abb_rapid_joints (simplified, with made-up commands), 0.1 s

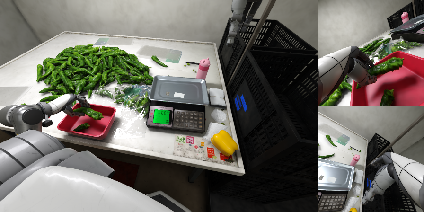R joints 111 36 -65 82 -102 95 -111, 599 62 423, 0 0 -100, 100 0 0, 104, tips 9 -10 133, 25 112 135, 7 113 135, -11 113 131. L joints -22 17 60 139 68 -81 -11, 299 565 80, 39 -11 -91, -91 -18 -37, 26, tips 15 -29 134, 25 -70 136, 6 -71 135, -11 -67 131. Torso joints 570. Camera 121 41 573, 58 33 -75, 50 -87 0
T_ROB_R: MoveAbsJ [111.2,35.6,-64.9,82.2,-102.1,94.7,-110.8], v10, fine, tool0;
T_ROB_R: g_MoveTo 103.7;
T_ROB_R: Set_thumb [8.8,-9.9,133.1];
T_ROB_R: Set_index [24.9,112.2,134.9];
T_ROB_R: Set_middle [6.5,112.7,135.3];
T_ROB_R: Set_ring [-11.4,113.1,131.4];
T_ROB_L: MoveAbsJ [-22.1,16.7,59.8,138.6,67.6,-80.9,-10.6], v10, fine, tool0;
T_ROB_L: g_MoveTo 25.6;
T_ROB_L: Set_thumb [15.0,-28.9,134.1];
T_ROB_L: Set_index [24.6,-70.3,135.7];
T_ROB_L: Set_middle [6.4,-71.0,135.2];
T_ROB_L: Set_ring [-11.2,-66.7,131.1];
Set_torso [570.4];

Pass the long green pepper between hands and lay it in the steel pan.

T_ROB_R: MoveAbsJ [110.8,35.7,-65.2,82.7,-102.4,94.3,-110.4], v200, fine, tool0;
T_ROB_L: MoveAbsJ [-22.1,16.2,59.4,138.3,67.3,-80.6,-11.2], v200, fine, tool0;
T_ROB_L: g_MoveTo 10.7;
T_ROB_L: Set_thumb [14.9,-42.7,130.3];
T_ROB_L: Set_index [23.7,-61.7,133.5];
T_ROB_L: Set_middle [6.3,-67.9,133.5];
T_ROB_L: Set_ring [-11.1,-64.7,130.4];
Set_torso [596.9];
